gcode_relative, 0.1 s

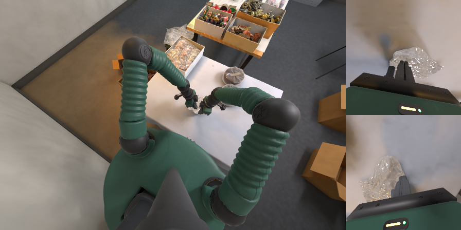R 454 32 16, -6 13 -99, -93 -36 1, 0. L 472 82 18, 15 -40 -90, 94 35 0, 2. Camera 78 30 788, 31 19 -93, 53 -85 0

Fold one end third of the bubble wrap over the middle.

T1 G91 G1 X-0.3 Y-0.1 Z-0.2 A2.0 B0.6 C0.0 S4.5
T2 G91 G1 X0.0 Y-0.1 Z0.5 A0.0 B0.0 C0.0 S0.0
